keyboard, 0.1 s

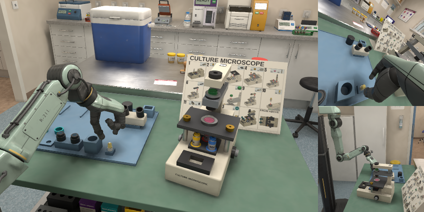R -158 467 715, 0 100 0, 79 0 62, 17, tips 20 31 149, 20 81 150, 8 53 90, -13 48 80. Camera 561, 1 45 89, 100 -3 0

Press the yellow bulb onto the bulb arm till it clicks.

-
